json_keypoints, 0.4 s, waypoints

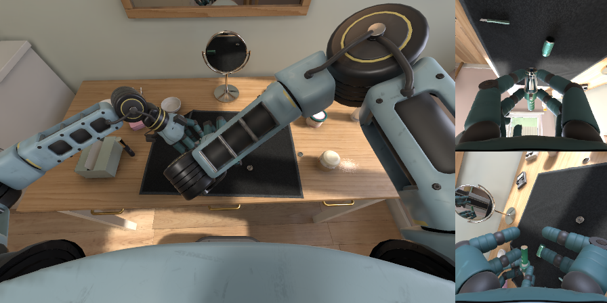R 410 -2 183, 74 -32 -59, -67 -37 -64, 27, tips 19 -22 110, 19 22 109, -19 22 109, -19 -22 109. L 429 93 132, 5 -58 -81, 99 11 -1, 14, tips 19 15 130, 19 -15 130, -19 -17 130, -19 16 130. Base. Head 0 60. Camera 120 1 618, 49 0 -87, 0 -100 0
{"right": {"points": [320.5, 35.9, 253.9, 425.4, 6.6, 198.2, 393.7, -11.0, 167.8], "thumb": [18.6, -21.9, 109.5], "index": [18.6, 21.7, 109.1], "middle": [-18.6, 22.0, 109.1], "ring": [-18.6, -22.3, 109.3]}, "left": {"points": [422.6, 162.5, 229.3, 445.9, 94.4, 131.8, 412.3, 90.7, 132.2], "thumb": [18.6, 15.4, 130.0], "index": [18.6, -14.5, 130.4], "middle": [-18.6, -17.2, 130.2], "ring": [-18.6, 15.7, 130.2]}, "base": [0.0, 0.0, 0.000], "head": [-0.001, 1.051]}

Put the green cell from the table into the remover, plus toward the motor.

{"right": {"points": [320.5, 36.5, 253.7, 425.3, 7.0, 198.1, 393.7, -10.6, 167.8], "thumb": [18.6, -21.9, 109.4], "index": [18.6, 21.0, 109.4], "middle": [-18.6, 22.1, 109.0], "ring": [-18.6, -22.4, 109.2]}, "left": {"points": [414.5, 282.5, 243.0, 433.2, 188.0, 170.7, 413.2, 185.9, 171.1], "thumb": [18.6, 0.2, 123.9], "index": [18.6, 13.4, 114.4], "middle": [-18.6, 11.0, 116.1], "ring": [-18.6, -14.9, 112.7]}, "base": [-0.1, 0.1, 0.000], "head": [-0.002, 1.051]}
